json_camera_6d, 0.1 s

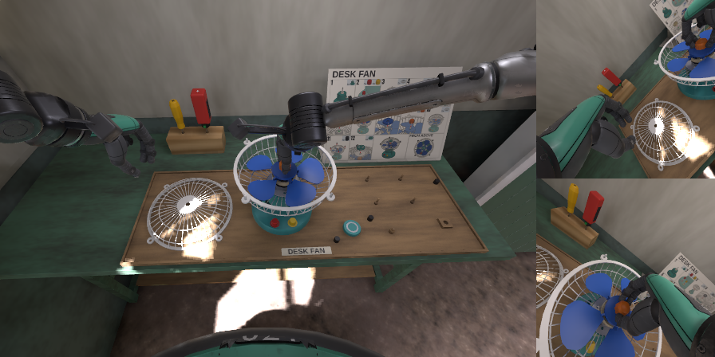R 40 -36 549, 0 64 77, -2 -77 64, 21, tips 16 28 124, 24 64 125, 6 64 125, -10 40 59, -21 40 53. L -254 -29 467, 0 64 77, -22 75 -63, 23, tips 15 -28 124, 24 -66 125, 7 -65 126, -10 -40 66, -21 -39 60. Base. Head 0 49. Camera 1428, 0 -64 -77
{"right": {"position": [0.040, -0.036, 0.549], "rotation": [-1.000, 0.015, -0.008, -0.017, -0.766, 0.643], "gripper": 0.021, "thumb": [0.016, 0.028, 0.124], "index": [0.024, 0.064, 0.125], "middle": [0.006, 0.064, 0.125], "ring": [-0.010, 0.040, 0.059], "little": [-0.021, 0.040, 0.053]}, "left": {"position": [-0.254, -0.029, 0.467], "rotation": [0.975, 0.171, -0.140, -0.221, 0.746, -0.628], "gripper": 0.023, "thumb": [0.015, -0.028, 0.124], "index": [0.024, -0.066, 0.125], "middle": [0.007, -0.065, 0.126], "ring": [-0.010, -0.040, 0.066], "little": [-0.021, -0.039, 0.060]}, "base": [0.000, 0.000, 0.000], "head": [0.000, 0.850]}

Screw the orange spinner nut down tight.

{"right": {"position": [0.040, -0.037, 0.548], "rotation": [-0.876, -0.368, 0.313, 0.483, -0.673, 0.560], "gripper": 0.006, "thumb": [0.016, 0.038, 0.122], "index": [0.023, 0.058, 0.124], "middle": [0.006, 0.058, 0.123], "ring": [-0.010, 0.040, 0.057], "little": [-0.021, 0.040, 0.053]}, "left": {"position": [-0.254, -0.029, 0.466], "rotation": [0.975, 0.171, -0.141, -0.221, 0.747, -0.627], "gripper": 0.022, "thumb": [0.015, -0.028, 0.124], "index": [0.024, -0.066, 0.125], "middle": [0.007, -0.065, 0.125], "ring": [-0.010, -0.041, 0.066], "little": [-0.021, -0.039, 0.059]}, "base": [0.000, 0.000, 0.000], "head": [0.001, 0.849]}
